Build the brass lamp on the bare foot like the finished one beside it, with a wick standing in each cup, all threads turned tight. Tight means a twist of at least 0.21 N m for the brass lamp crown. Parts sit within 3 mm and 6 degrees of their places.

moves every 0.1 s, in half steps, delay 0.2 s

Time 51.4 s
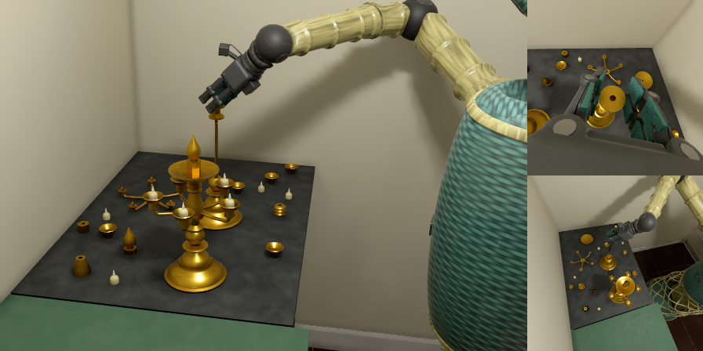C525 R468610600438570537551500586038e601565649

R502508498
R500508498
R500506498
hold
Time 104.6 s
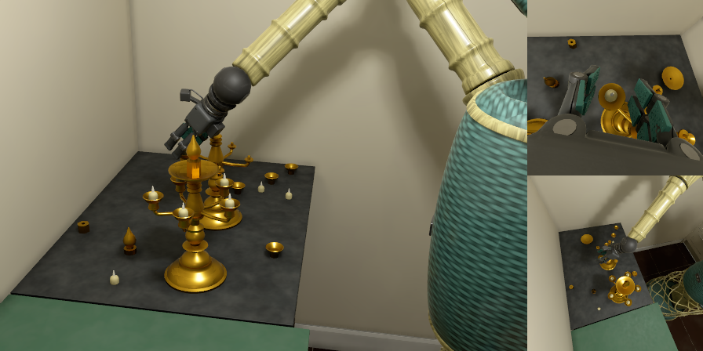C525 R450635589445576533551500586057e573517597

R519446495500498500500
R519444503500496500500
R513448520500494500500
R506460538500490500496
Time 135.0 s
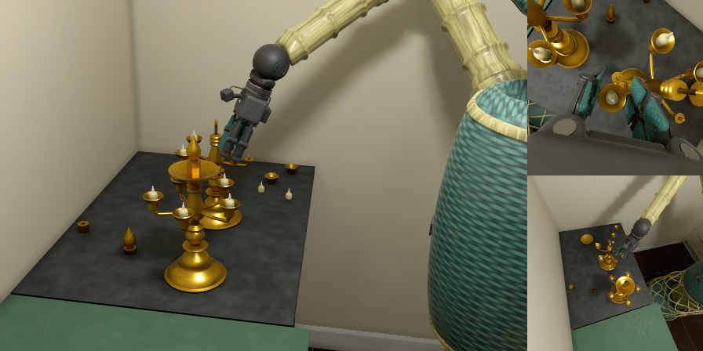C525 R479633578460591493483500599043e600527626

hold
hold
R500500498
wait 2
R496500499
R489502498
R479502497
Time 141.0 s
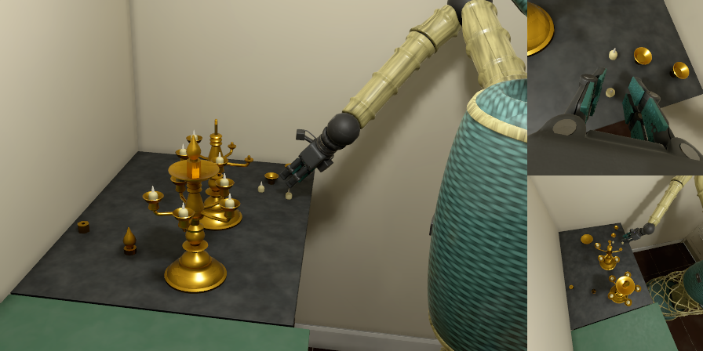C525 R523675631448577538559500581039e636554650

R500500498
hold
R496502501
R492506503
R489516506
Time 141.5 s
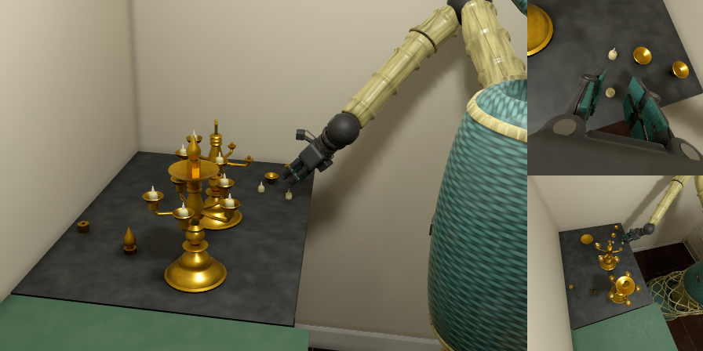C525 R523675631448577538559500580039e635554650

R487524508
R487532510
R489534508
R493528505
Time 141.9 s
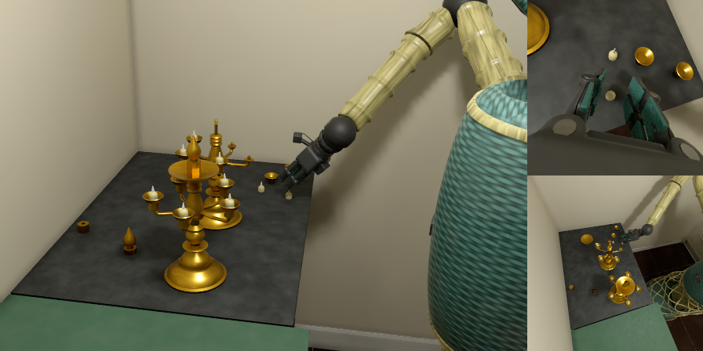C525 R520679633448577538559500580039e631557651

R494520503
R498512500
hold
hold
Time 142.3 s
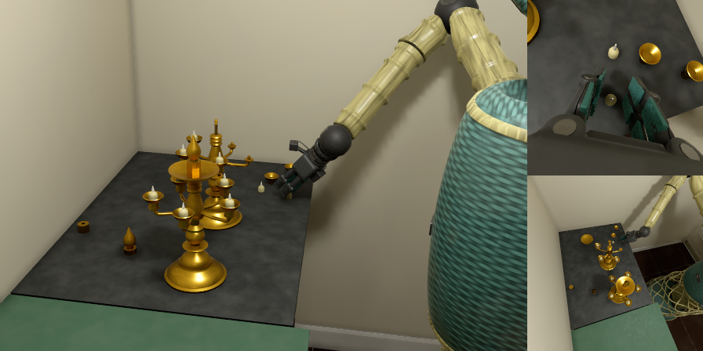C525 R519685634448577538559500580039e628561652

R500498498500498500477
hold
hold
hold
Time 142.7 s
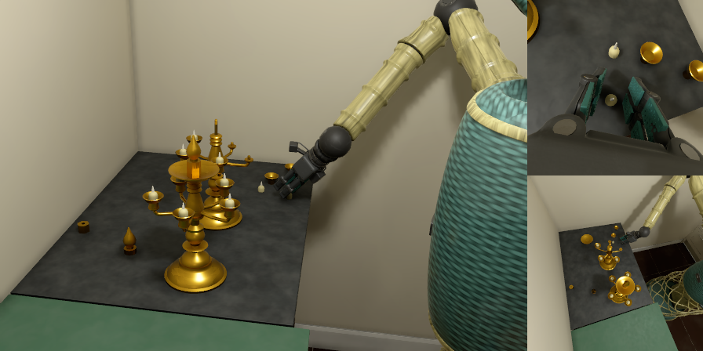C525 R519685634448577538559500581029e629561653

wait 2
R500494500
R501490504
R504484514500498500500
R508478525500496500500
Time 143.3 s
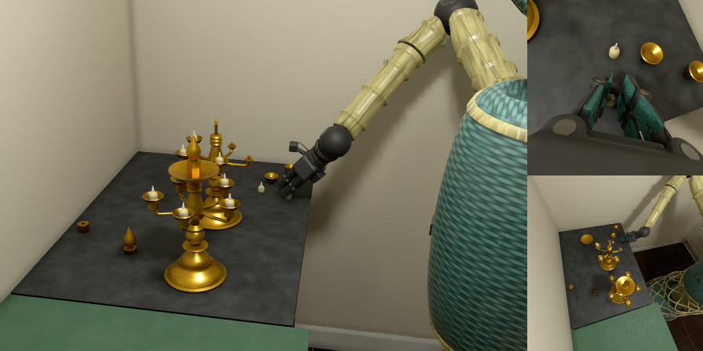C525 R519685634448577538559500581019e629560652

R513474541500492500500
R517474558500488500500
R524474577500486500500e560470484
R528476589500484500500e553460479
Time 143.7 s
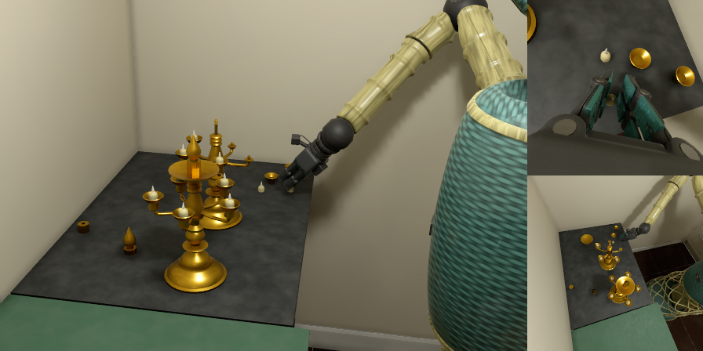C525 R521680642446577535555500584019e640557651

R527482593500484500500e535460478
R526490587500484500500e515464479
R522496575502486500500
R517498558502490500500
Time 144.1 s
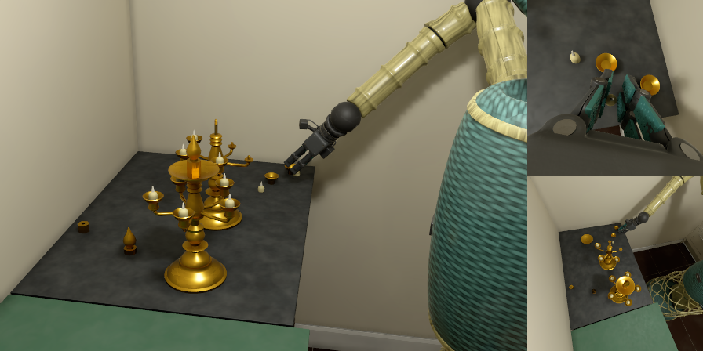C525 R527676661442577528544501590019e648549647

R512500539
R508500523500498500500
R504500510500498500500
hold
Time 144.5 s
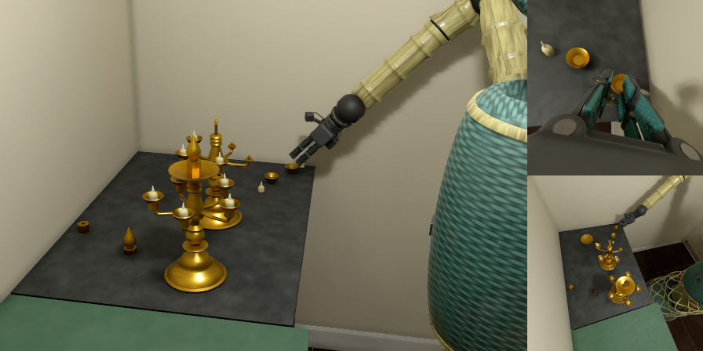C525 R530676673440576524538500593019e648546645

hold
hold
hold
R496500501
R491500506
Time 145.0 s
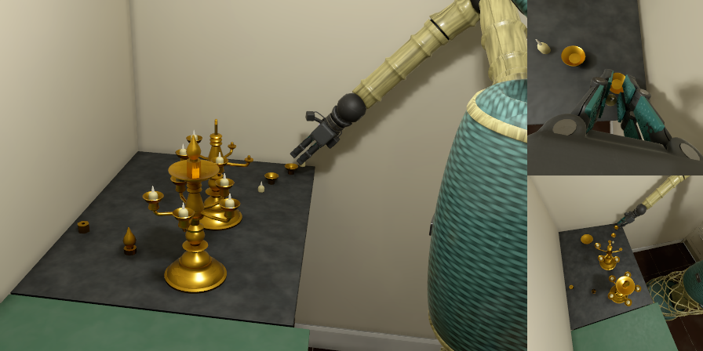C525 R531676673440576524537500593019e648546645

R483502509
R478504512
R474506516
R474508516
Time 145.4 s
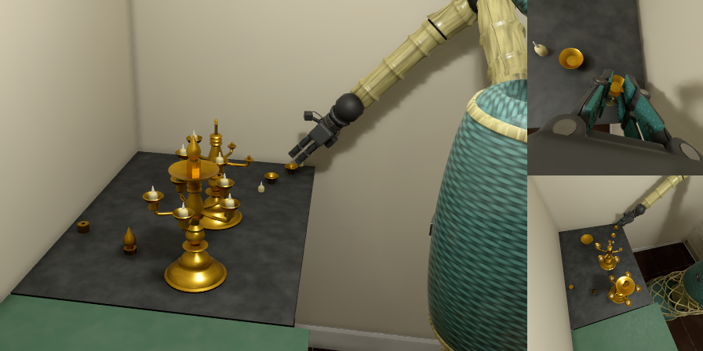C525 R528677675440576524537500593019e644546646

R480508513
R487510508
R492508503
R496508503
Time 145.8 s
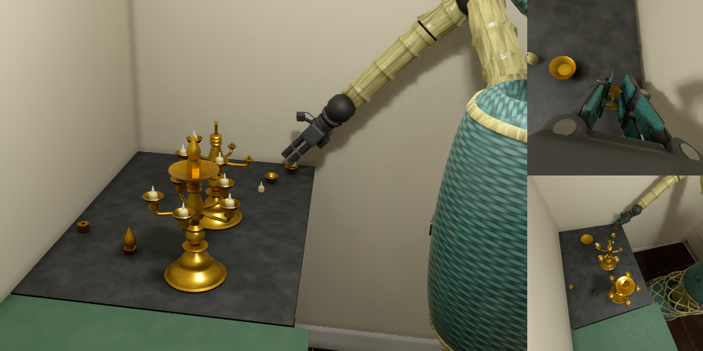C525 R523679678440577524537500593019e639548647

R498506500
hold
hold
R500500498502500500540
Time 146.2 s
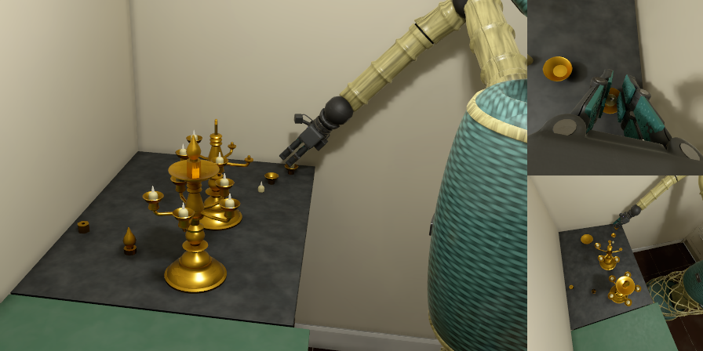C525 R522681679440576524537500593019e638550648

R500500498500500500540
R500500498500500500540
R500498498500500500534
hold
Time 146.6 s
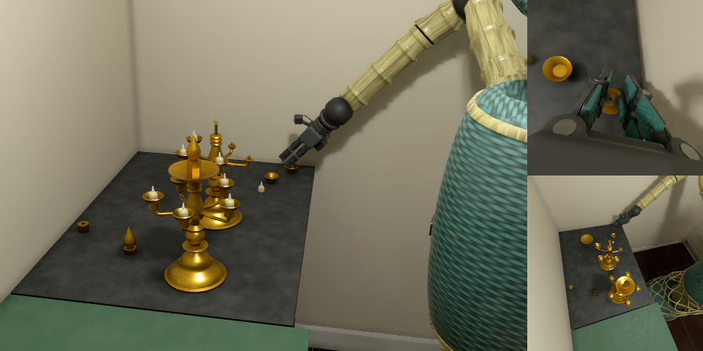C525 R522681679440576524537500593031e638550648

hold
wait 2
R502502498
R502506498
R502510500
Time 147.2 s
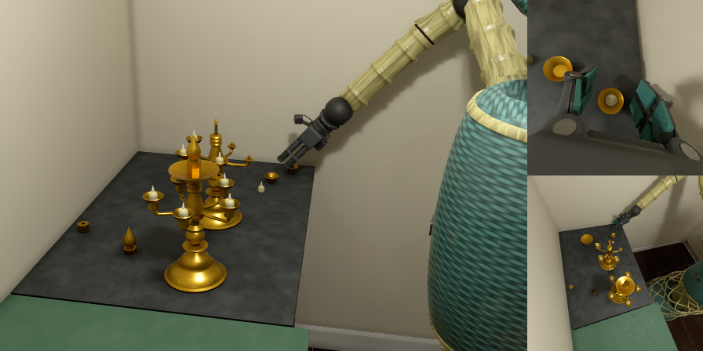C525 R522681679440576524537500593064e639550648

R502514500
R502512498
R502508498
hold
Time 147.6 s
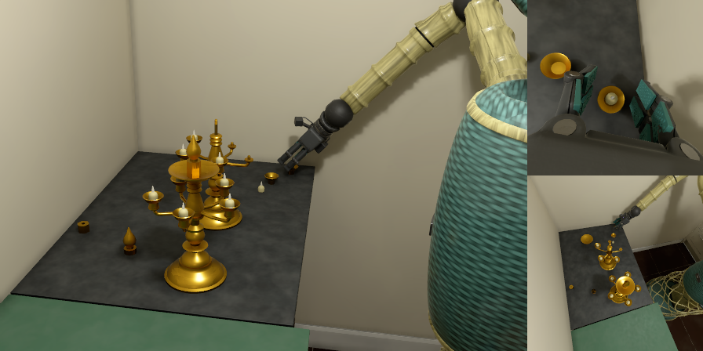C525 R523683679440576524537500593064e640554650

hold
R500498498500500500469
hold
hold
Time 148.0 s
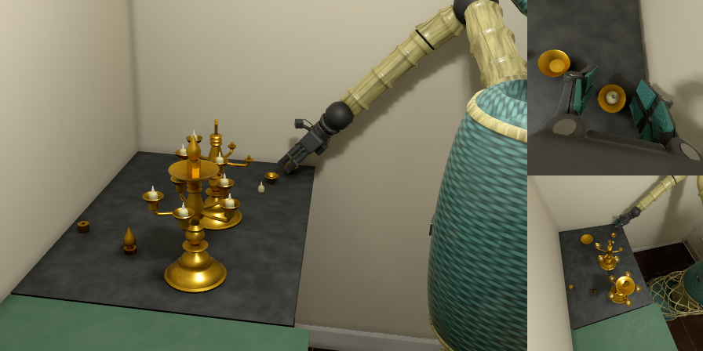C525 R523684679440576524537500593064e640554650

hold
hold
hold
R500494498
R497488496
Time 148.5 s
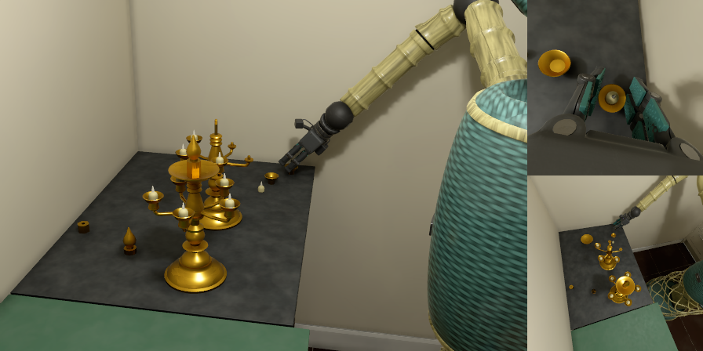C525 R523684679440576524537500593043e640554650

R494476491
R489464482
R481452469
R475442455
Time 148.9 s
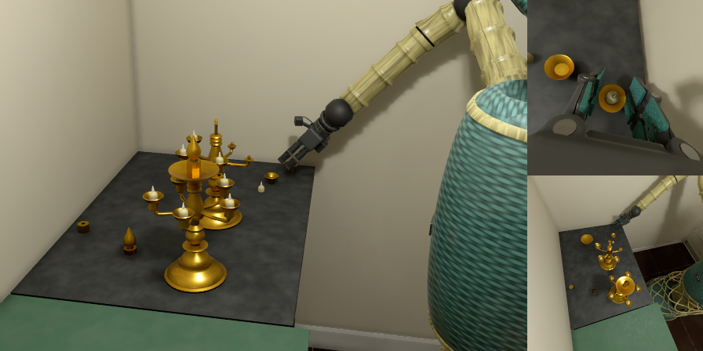C525 R522680677440576524537500593043e639550648

R466432441500498498500
R458426428
R452424415502498500500
R449428407500498500500e455428444
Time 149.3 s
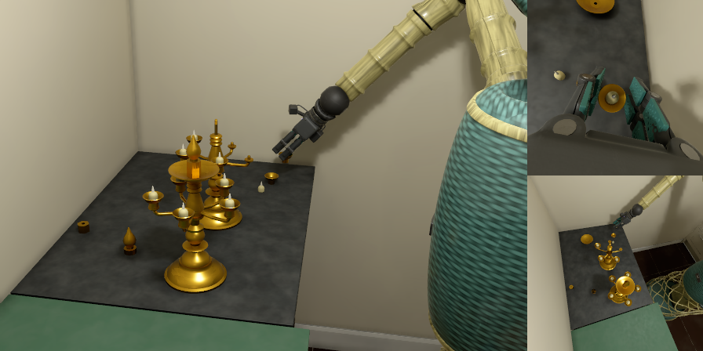C525 R516668667440577523536500593043e635540642

R446430405e446428438
R444432402500496500500e445430434
R445436399
R448438401
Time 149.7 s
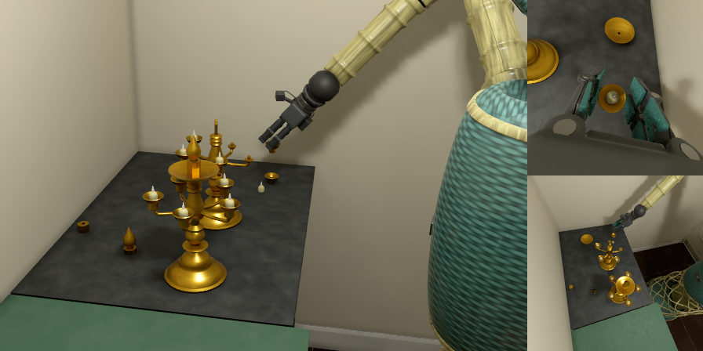C525 R503650644440577523535500594043e622520626

R451444411500498500500
R457450422500496500500
R466462437
R474470450
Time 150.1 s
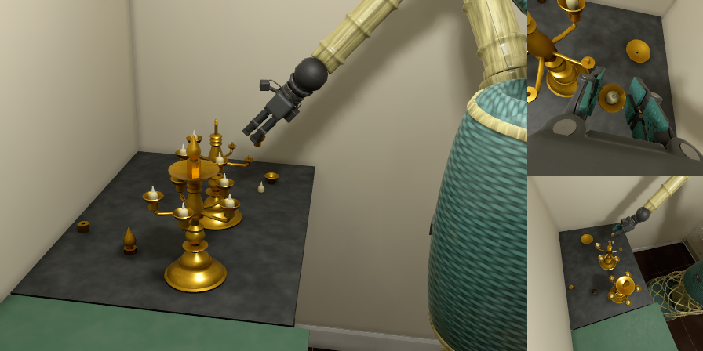C525 R493638624440577522534499594043e611508610

R482480464
R488486478e487484470
R494492489e493490481
Re499498494
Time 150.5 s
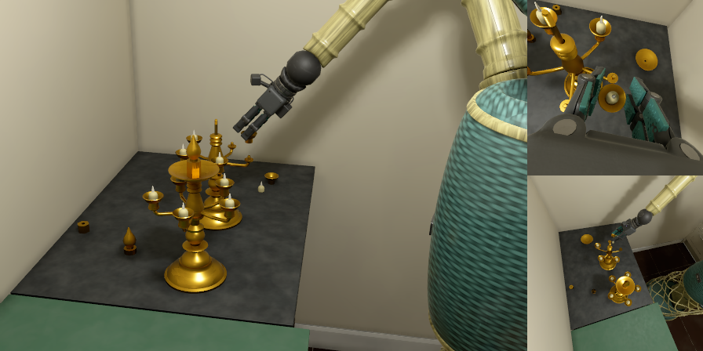C525 R489633616439577522533499594043e608503603

hold
hold
hold
hold
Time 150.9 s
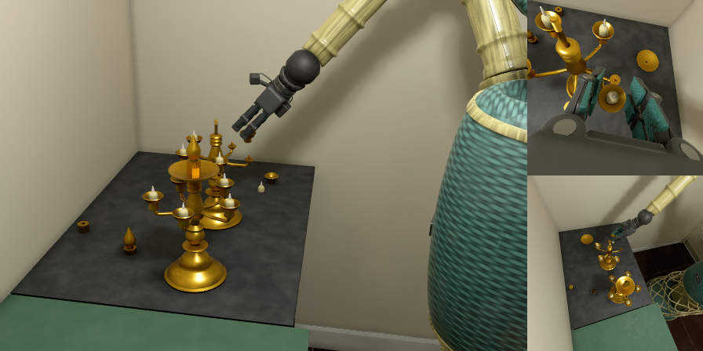C525 R488633615439577521533500594043e607502601

R494500501
R488500504
R479500507
R469500511
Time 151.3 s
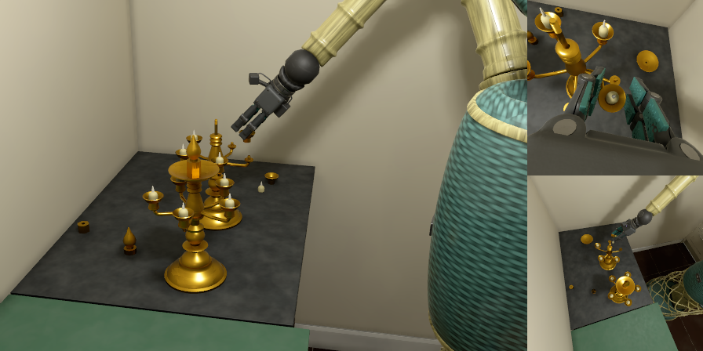C525 R487633615439577521533500594043e605502600

R464502514
R464506514
R471506511
R485506506
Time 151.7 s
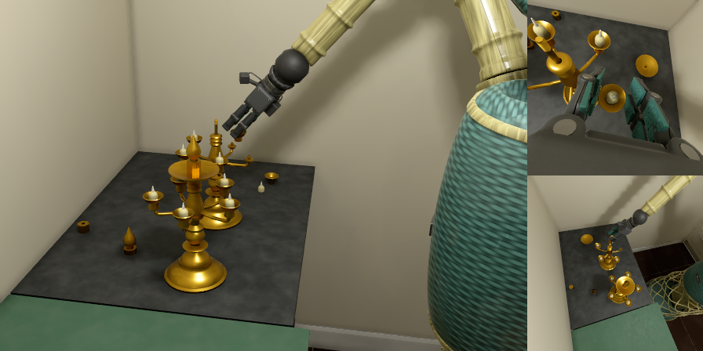C525 R480633618440577521533500594043e597503596

R494506503
R498508500
R498510498
R500512498
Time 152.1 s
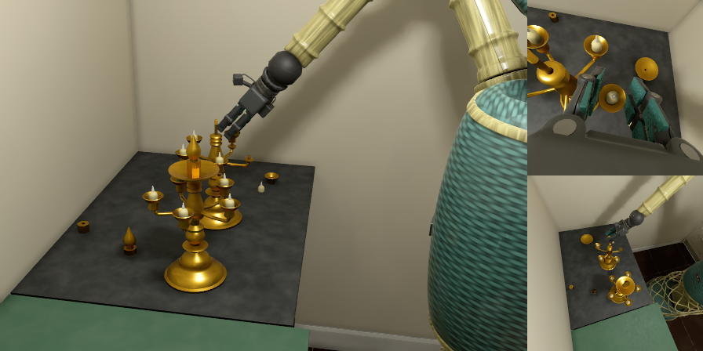C525 R477635619439577522533500594043e595505598

R502512498
R502510500
hold
R500502498
